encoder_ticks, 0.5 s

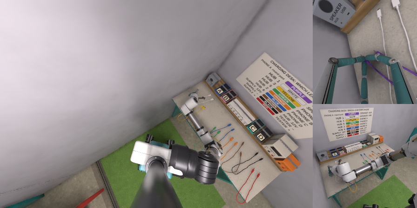R joints 18 29 -46 100 -10 -70 -112, 651 -230 31, 70 -20 -69, -66 19 -73, 4, tips 0 -6 198, 9 3 199, -9 3 199. Torso joints 489. Base. Camera 30 6 1143, 35 9 -93, 24 -97 0
2248,2379,1528,3181,1936,1256,772,4,0,-6,198,9,3,199,-9,3,199,489,0,0,2048

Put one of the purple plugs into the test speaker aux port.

2301,2304,1556,3077,1893,1159,859,0,0,-6,198,4,2,197,-4,2,197,489,0,0,2048
